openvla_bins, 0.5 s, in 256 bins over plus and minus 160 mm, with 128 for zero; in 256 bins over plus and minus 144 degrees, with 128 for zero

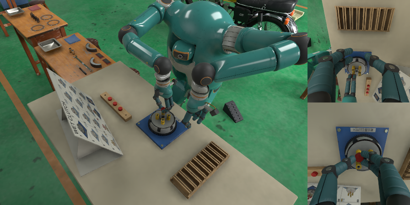R 44 25 997, 3 72 69, 71 47 -52, 10, tips 0 -15 144, 12 12 146, -12 12 146. L 152 76 819, 0 69 72, -76 47 -45, 27, tips 0 23 145, 12 -22 146, -12 -22 146. Base. Camera 848, 1 -69 -72

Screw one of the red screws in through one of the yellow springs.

130 127 129 127 166 169 0 128 128 128 128 128 128 128 128 128 128 128 128 128 128 128 56 128 128 128 128 128 128 128 128 128 128 128 128
